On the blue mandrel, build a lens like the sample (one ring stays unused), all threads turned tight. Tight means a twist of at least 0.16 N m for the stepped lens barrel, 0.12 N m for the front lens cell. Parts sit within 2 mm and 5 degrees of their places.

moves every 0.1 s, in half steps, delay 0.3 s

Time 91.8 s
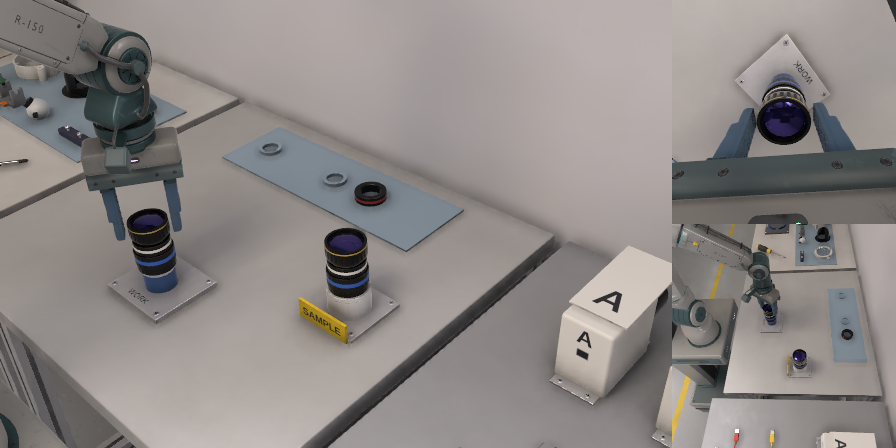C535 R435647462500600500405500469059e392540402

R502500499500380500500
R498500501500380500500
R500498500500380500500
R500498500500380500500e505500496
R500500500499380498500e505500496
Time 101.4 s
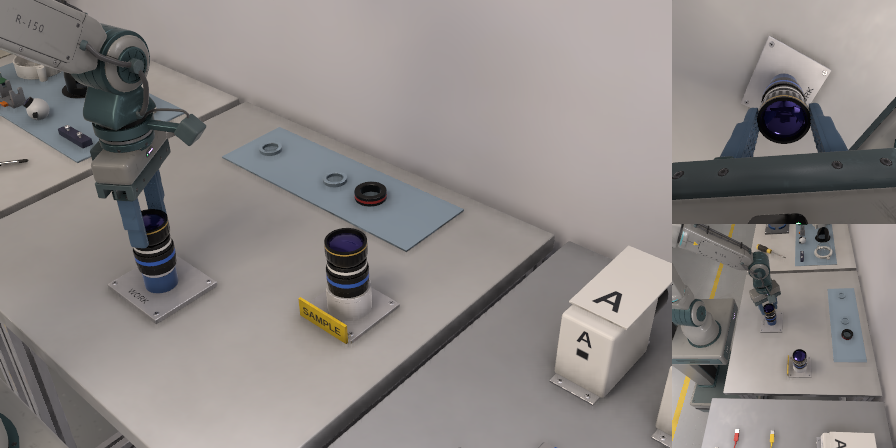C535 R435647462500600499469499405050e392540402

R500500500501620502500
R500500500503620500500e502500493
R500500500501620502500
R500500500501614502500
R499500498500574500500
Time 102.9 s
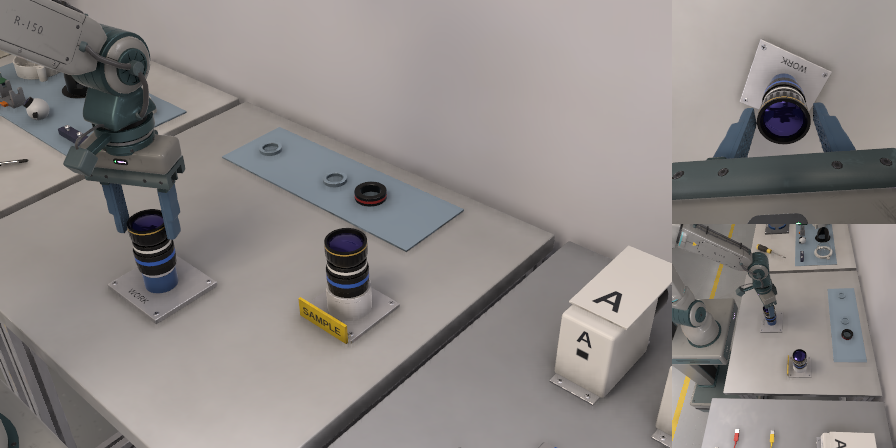C535 R435647462500600500402500518059e392540401

R500500500500388500500e495500504
R500500500500388500500
R502500499500388500500
R500500500502386499500
R500500500502386499500e503500495
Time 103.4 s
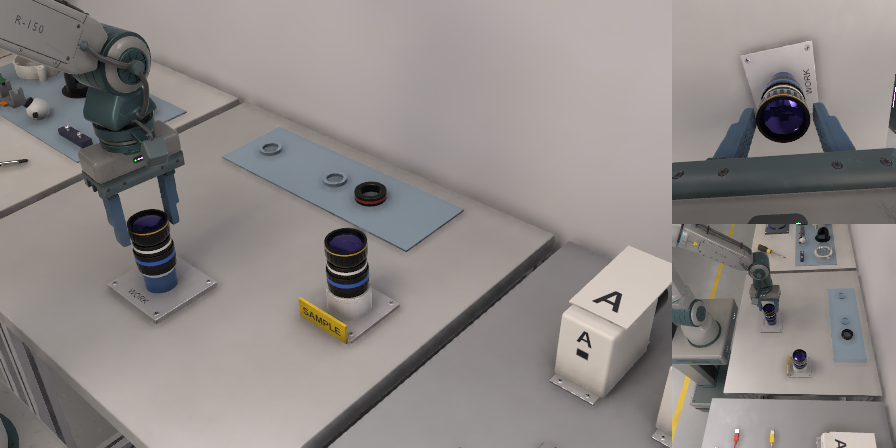C535 R434647462499600500430499429059e392540402

R502500499500388500500
R500500500499388498500
R498500501499388498500
R502498499500388500500e505500496
R502500499500388500500e502500499
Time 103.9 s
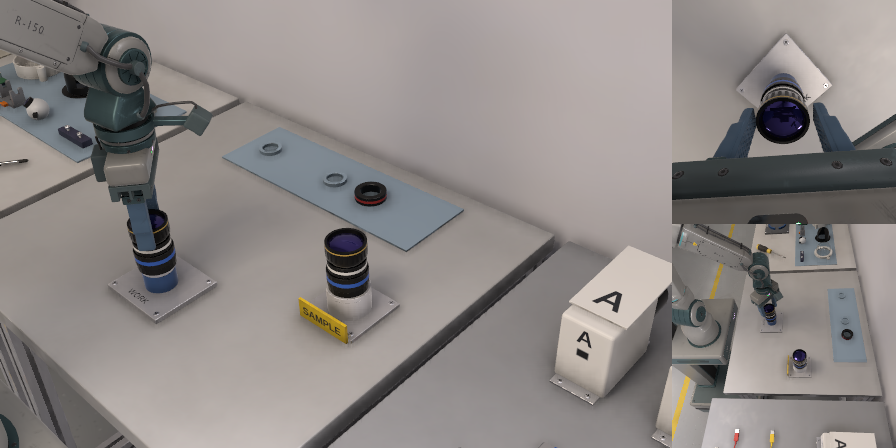C535 R435647462500600500520500402059e392540402

R500500500500386500500
R500500500500386500500e508500494
R498500501500388500500e511500491
R500500500502388499500e517500486
R502500499502388499500e532502476
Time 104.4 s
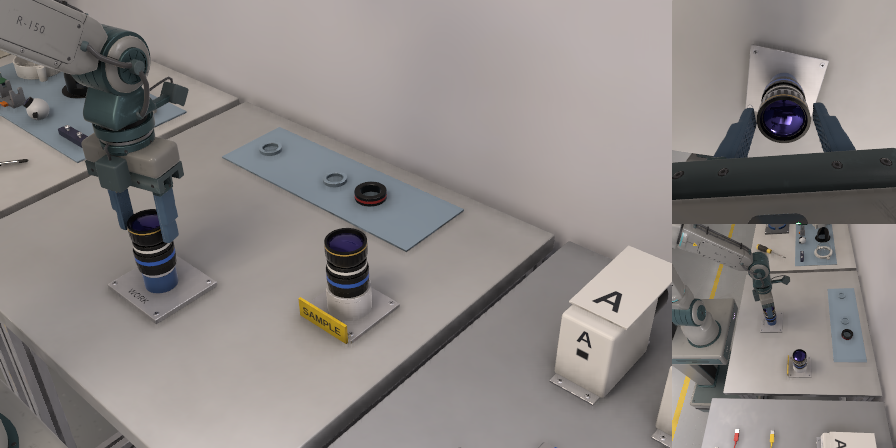C535 R435647462500600500593500462059e393540401

R500500500500388500500
R500502500499388498500
R500502500499388498500
R500500500500396500494
R501500502500434500500
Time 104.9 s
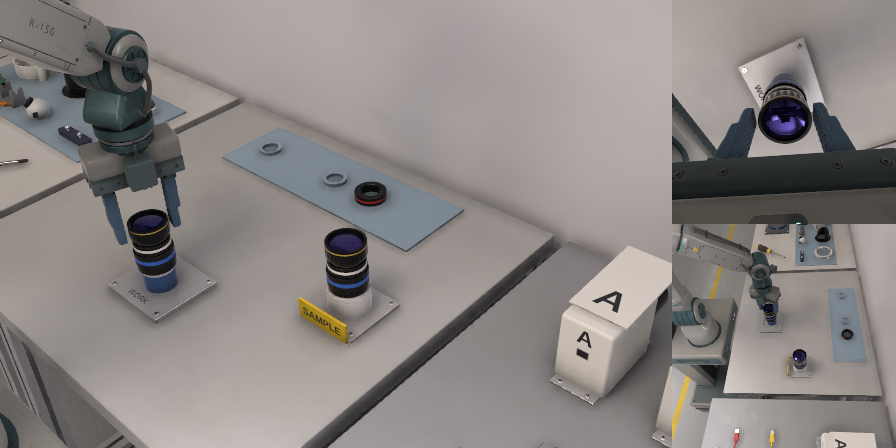C535 R435647462500600500583500556059e400541396

R500500500500482500494
R499500498500544500500e459486519
R497500500500590500494
R497500500500616500500
R498498501500620500500
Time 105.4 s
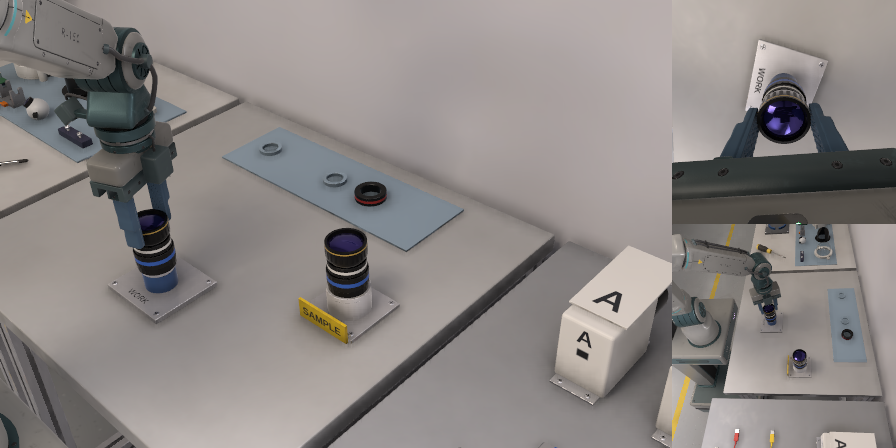C535 R435647462500600500541500591050e416545388

R498498501500620500500
R500498500500618500500
R500498500500618500500
R500498500500618500500
R500498500500618500500
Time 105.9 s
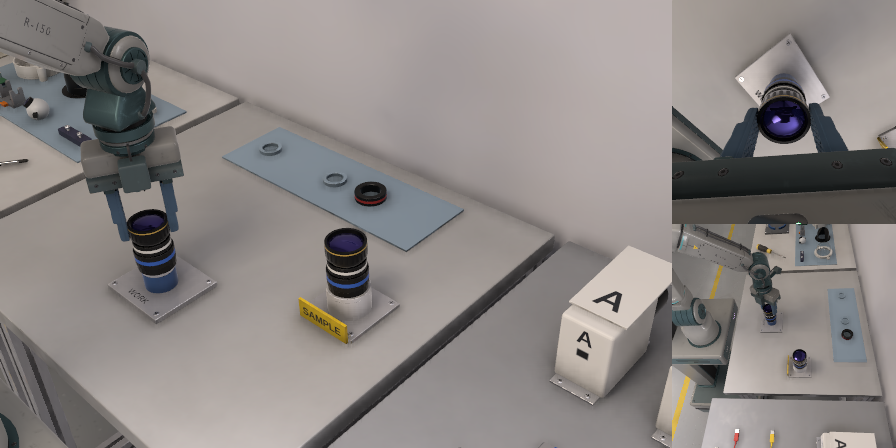C535 R435647462500600500599500516050e397541398

R500498500500618500500
R500498500501618502500
R500498500501618502500
R500498500501618502500
R500498500501618502500
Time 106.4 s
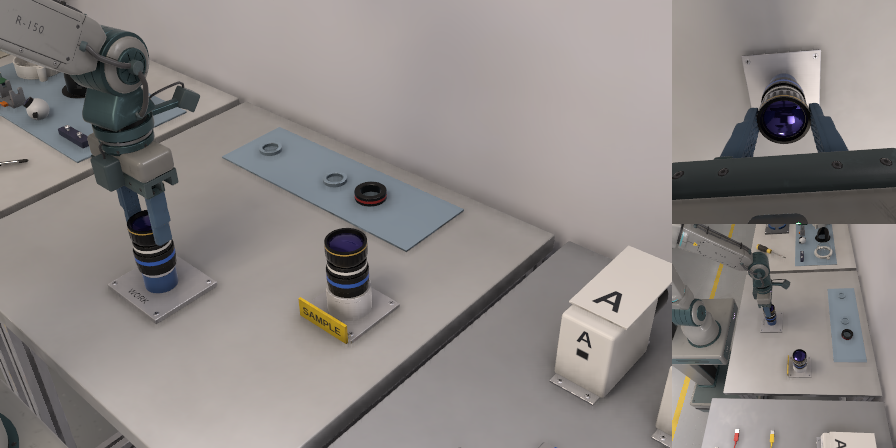C535 R435647462501600500573499431050e393540401

R500498500501618502500
R500498500501618502500
R500498500501618502500
R500498500501616502500
R500498500501604502500
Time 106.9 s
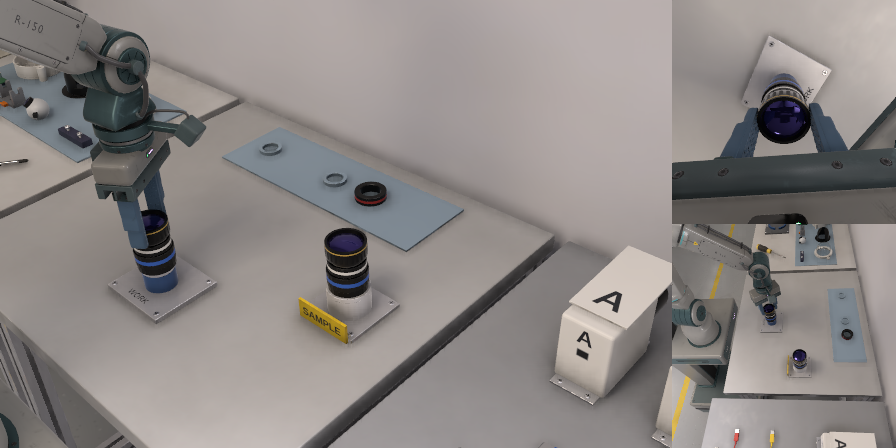C535 R435647462500600499469499405050e392540402

R500500500500588500500
R499500498500556500500
R499500498
hold
hold
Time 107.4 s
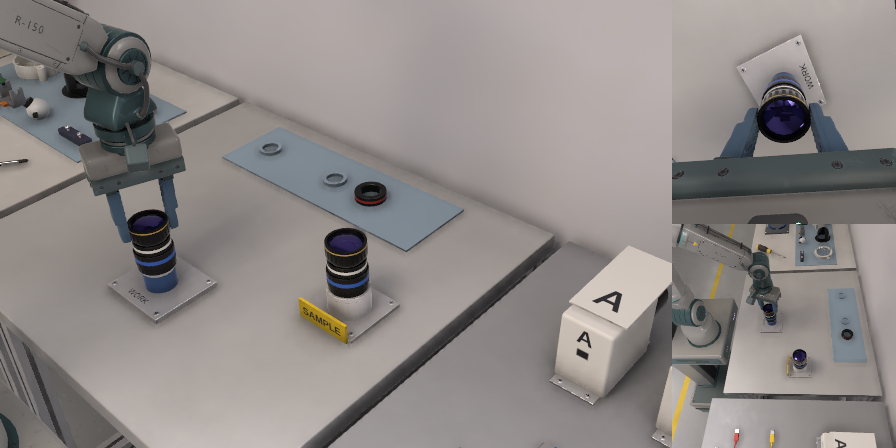C535 R435647462499600500408500460050e392540402

R500500497500518500500
R500500497500530500500
R499500498500524500500
hold
hold
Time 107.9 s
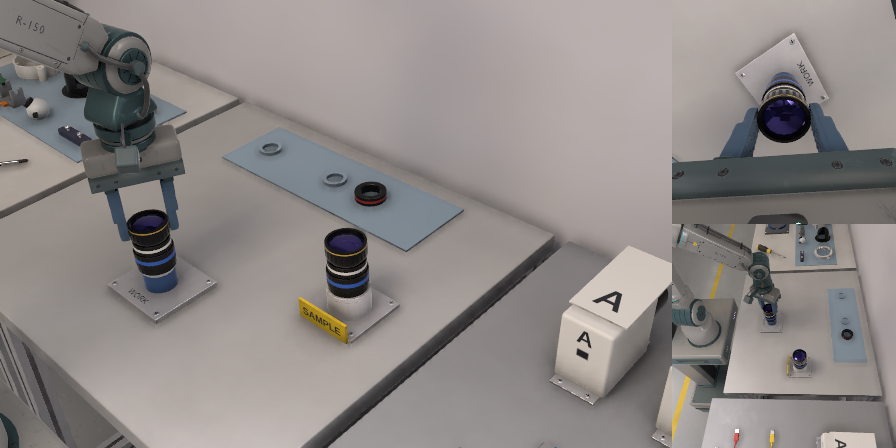C535 R435647462500600501405500470050e392540402

R499500498500502500520
hold
hold
hold
R500496500e494500505
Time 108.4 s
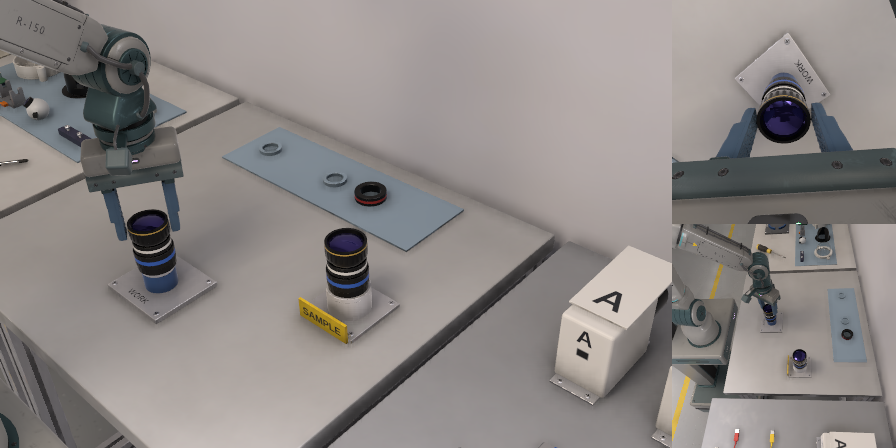C535 R435647462500600501403500477069e393540401

R500466500e517502467
R499432498
R491412489500500500500
R484412482
R479416478
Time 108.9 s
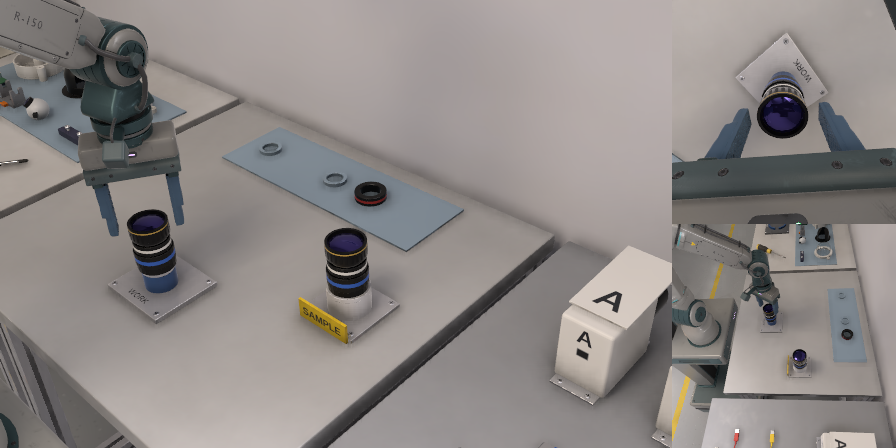C535 R434645462500600500403500478070e393540399

R482420479
R487448485
hold
hold
hold
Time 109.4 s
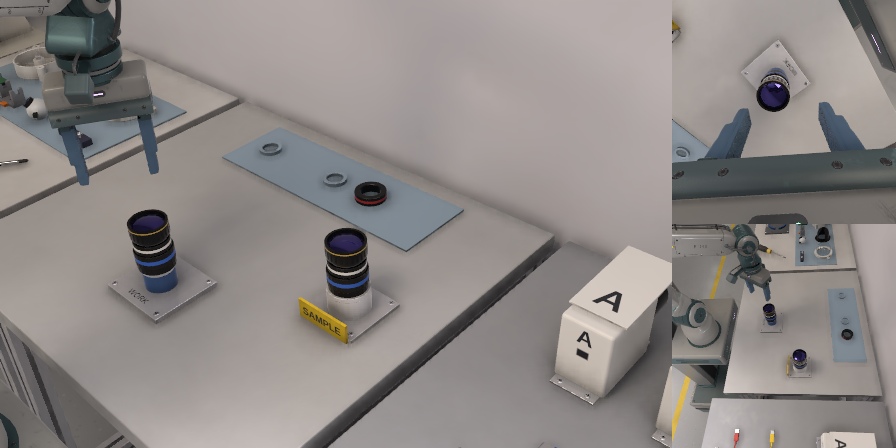C535 R431622458500600501403500478070e404544376

hold
hold
R500500500
hold
hold
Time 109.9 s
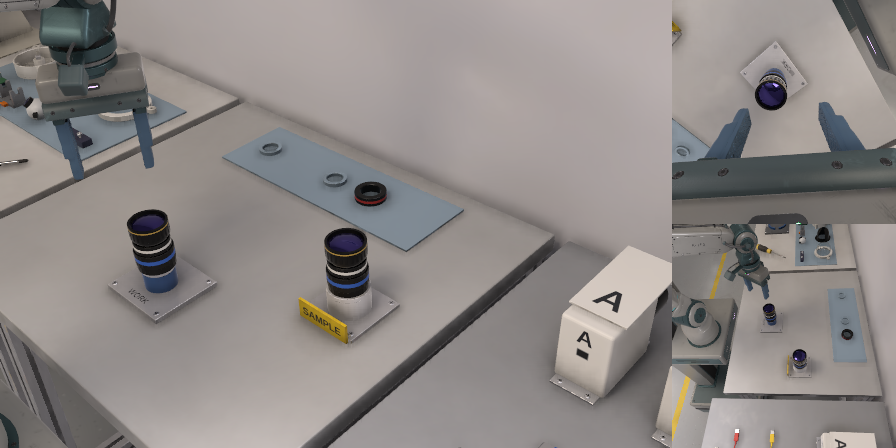C535 R430621458500600500403500478070e404544375

hold
hold
hold
hold
hold
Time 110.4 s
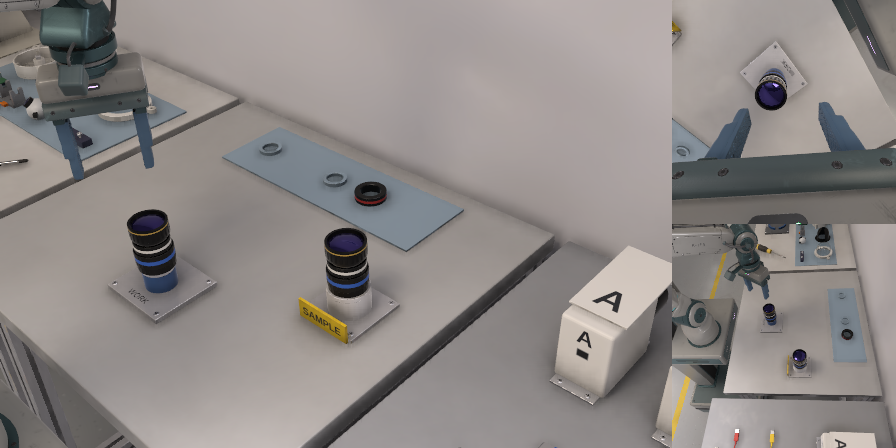C535 R430621458500600500403500478070e404544375

done
